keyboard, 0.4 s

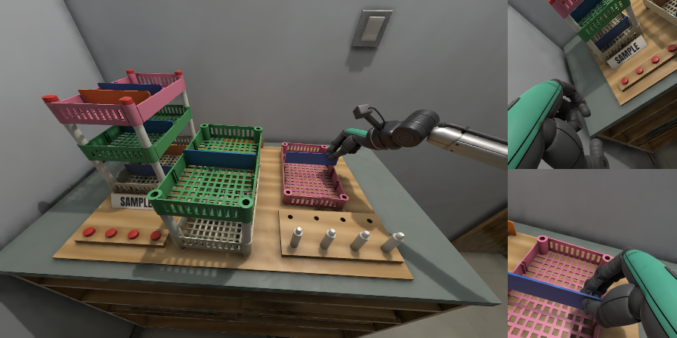R 253 316 443, -40 90 13, 18 -6 98, 0, tips 15 40 124, 23 52 125, 6 53 125, -10 43 56, -22 42 51. L -460 183 32, 0 100 0, -5 0 -100, 19, tips 17 -23 107, 17 -71 107, 7 -44 74, -10 -40 66, -21 -39 60. Base. Camera 1295, 1 65 76, 100 -1 0

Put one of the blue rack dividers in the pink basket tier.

R> d1 f19 e1
